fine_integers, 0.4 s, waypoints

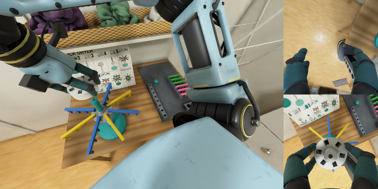R 365 -18 361, 22 -22 -95, -71 -71 0, 64, tips 19 -40 131, 19 40 131, -19 40 131, -19 -41 131. L 354 379 236, 0 0 -100, 0 -100 0, 112, tips 19 66 131, 19 -66 131, -19 -66 131, -19 66 131. Base. Head -38 54. Camera 110 -43 573, 46 -36 -81, -62 -79 0
36535,-1812,36050,27587,-11450,4367,6354,1856,-4000,13087,1857,3974,13114,-1857,3954,13091,-1857,-4062,13100,35356,37889,23620,31393,15,-34,11170,1856,6611,13104,1857,-6614,13101,-1857,-6613,13101,-1857,6613,13101,0,0,0,-6625,9428

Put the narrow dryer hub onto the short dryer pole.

36603,-1939,35525,27813,-11599,3820,4873,1802,-2839,12990,2057,1977,12867,-1657,2154,12891,-1657,-2014,12854,35358,37884,23627,31403,15,-17,11170,1856,6610,13104,1857,-6614,13101,-1857,-6613,13101,-1857,6613,13101,14,-17,1,-6539,9416
